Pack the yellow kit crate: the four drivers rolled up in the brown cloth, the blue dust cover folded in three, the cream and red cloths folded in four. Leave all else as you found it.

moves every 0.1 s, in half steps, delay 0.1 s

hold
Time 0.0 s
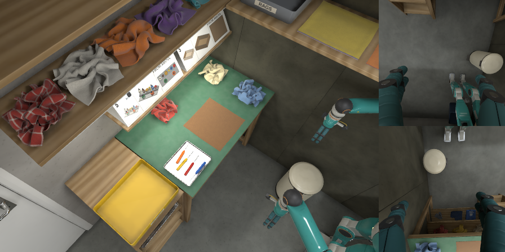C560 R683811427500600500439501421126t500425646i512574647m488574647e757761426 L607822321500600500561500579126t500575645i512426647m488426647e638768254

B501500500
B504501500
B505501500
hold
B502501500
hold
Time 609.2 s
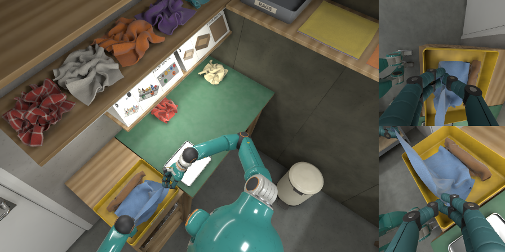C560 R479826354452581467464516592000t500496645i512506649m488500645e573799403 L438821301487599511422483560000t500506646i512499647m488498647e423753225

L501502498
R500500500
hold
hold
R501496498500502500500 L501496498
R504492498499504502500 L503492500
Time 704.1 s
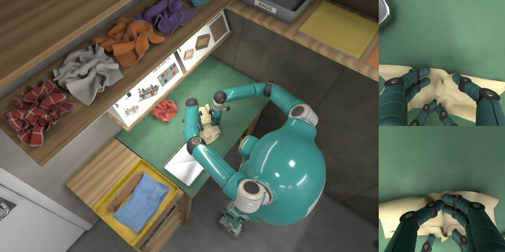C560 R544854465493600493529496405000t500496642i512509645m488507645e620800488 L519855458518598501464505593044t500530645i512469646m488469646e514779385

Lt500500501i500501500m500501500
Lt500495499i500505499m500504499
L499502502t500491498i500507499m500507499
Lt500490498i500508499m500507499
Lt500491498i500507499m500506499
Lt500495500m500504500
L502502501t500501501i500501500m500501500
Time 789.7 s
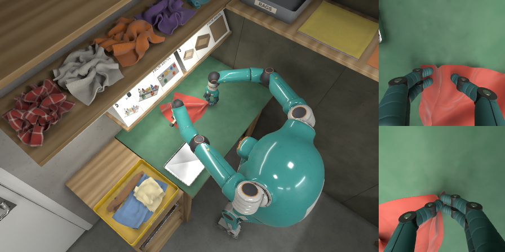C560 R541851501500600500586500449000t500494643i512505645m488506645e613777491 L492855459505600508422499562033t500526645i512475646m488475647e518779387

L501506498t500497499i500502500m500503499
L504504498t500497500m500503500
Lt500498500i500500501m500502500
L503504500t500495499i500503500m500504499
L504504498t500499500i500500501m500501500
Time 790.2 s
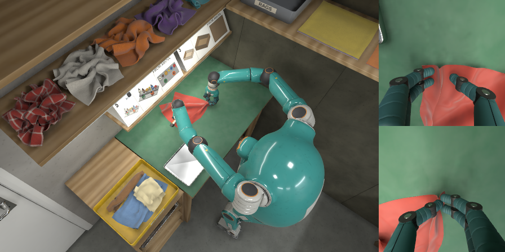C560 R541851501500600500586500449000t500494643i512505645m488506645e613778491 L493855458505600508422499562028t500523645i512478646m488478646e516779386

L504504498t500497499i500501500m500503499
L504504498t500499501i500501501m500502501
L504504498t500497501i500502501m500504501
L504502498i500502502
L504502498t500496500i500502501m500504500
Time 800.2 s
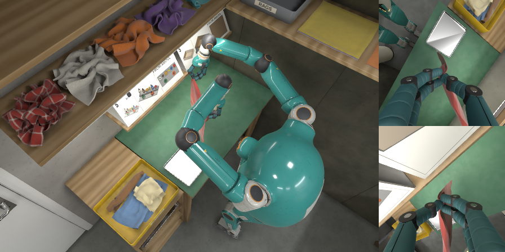C560 R512777488475597493593526527000t500494643i512505645m488506645e597747485 L529777428483598496402483514000t500505645i512493645m488495647e503724366

R489502495 L498500496
hold
Rm500490496
Rt500511494
hold
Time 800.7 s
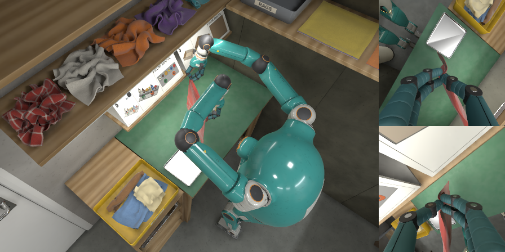C560 R510777487475597493592526529000t500494643i512505645m488506645e593746483 L529777427483598495402484514000t500505645i512493645m488495647e503724365

R500500500
hold
hold
hold
hold
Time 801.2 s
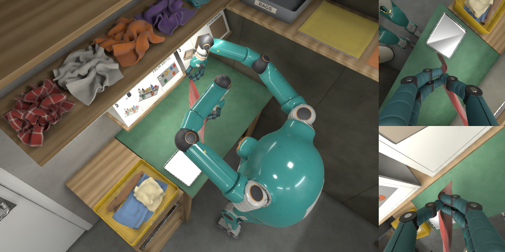C560 R510777487475597493592526529000t500494643i512505645m488506645e594746484 L529777427483598495402484514000t500505645i512493645m488495647e503725365

hold
hold
hold
hold
hold
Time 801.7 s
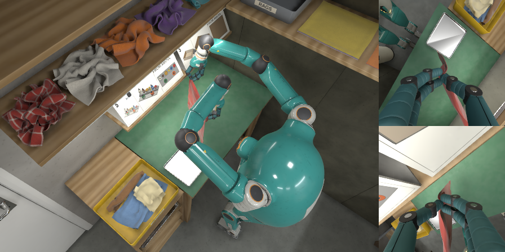C560 R510777487475597493592526529000t500494643i512505645m488506645e594746484 L529777427483598495402484514000t500505645i512493645m488495647e503725365

hold
hold
hold
hold
hold
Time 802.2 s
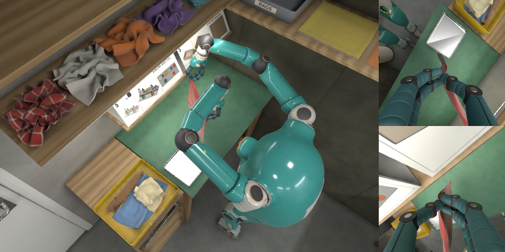C560 R510777487475597493592526529000t500494643i512505645m488506645e594746484 L529777427483598495402484514000t500505645i512493645m488495647e503725365

hold
hold
R500504500 L500508500500496500500
R500508500 L500516500501492498500
R500514503501500498500 L502524501504490498500
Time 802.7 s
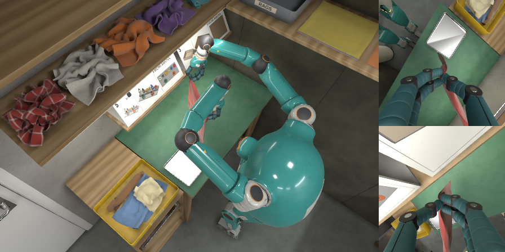C560 R510777487475597493592526529000t500494643i512505645m488506645e594746484 L529778427483598495402484512000t500505645i512493645m488495647e503725365

R502518504 L502530501504486498500
R503522502500500497500 L503534500502482497500
R505522504501502496500 L504534501504482495500
R505520504 L503532502505482496500
R506522502501500496500 L504532501505482496500
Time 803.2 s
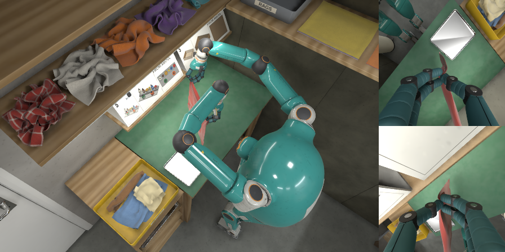C560 R511783488478597493593523529000t500494643i512505645m488506645e594749484 L530787427487599496401487497000t500505645i512493645m488495647e500729365

R508524503501500496500 L506534502504482495500
R508526503502500494500 L508534503502484494500
R509526504502500494500 L512530504504484495500
R515524503502500494500 L515528503505484494500
R523518506502500494500 L523522506503490492500
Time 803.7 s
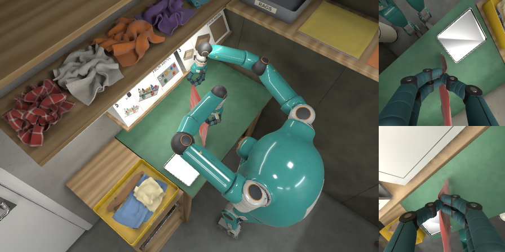C560 R513789489482598495594519529000t500494643i512505645m488506645e595751485 L532795428492600498402492480000t500505645i512493645m488495647e499733365

R527512510502500494500 L527514510
R530510509 L529510511502500497500
R530510509501500496500 L530510509502500497500
R529512508501500496500 L529512508501500496500
R529514508502500494500 L529512508501500496500
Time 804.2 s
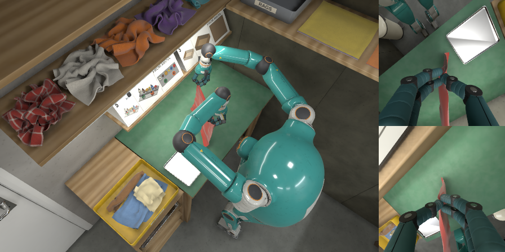C560 R521793491487599496595514529000t500494643i512505645m488506645e600753488 L540799431496600499403496477000t500505645i512493645m488495647e500736369

R527514510502500494500 L527514507501500496500
R529514511502500494500 L527514507501500496500
R530516509502500494500 L526516509
R529516508501500496500 L526516509501500498500
R526516509501500496500 L526518509
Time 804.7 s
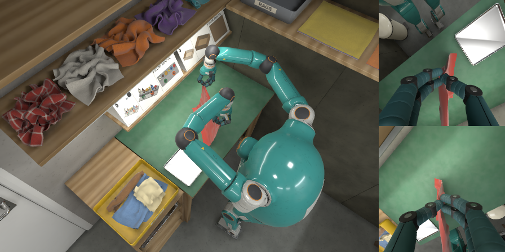C560 R529797494492600498595508529000t500494643i512505645m488506645e606754490 L547803433500600500403499477000t500505645i512493645m488495647e503738373

R526518509501500496500 L525518506
R527520510502500494500 L524518508
R526520509 L524520508
R526520509501500496500 L524522508
R526520509 L524522508
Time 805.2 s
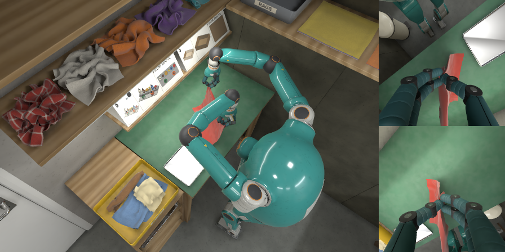C560 R536802496496600499596504529000t500494643i512505645m488506645e611756493 L554808435500600500403500477000t500505645i512493645m488495647e506741378

R524522508500500497500 L524520508
R524522508501500498500 L523522506
R523524506501500498500 L523524506
R521524508501500498500e519500504 L523524506
R521524508500500497500 L523524506
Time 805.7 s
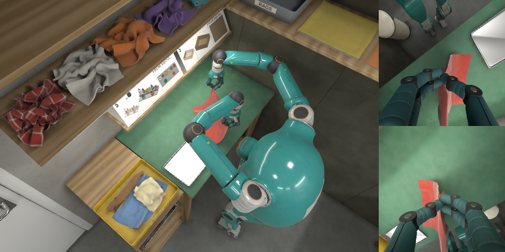C560 R543808498498600500596502529000t500494643i512505645m488506645e617758494 L560814437500600500403500477000t500505645i512493645m488495647e510744382

R523522506500500497500 L520524507
R521526505 L520526507
R520528507 L518526506
R520528507 L518528506
R518528506 L518528506
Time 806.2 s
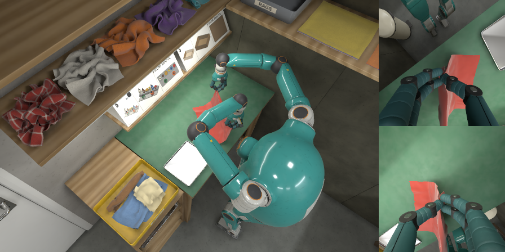C560 R549816500500600500596501529000t500494643i512505645m488506645e622760495 L566821439500600500403500477000t500505645i512493645m488495647e514748386

R518528506 L518528506
R515526506 L515528503
R512522504 L512524504
R508516503 L508516503
R503510502 L504508501
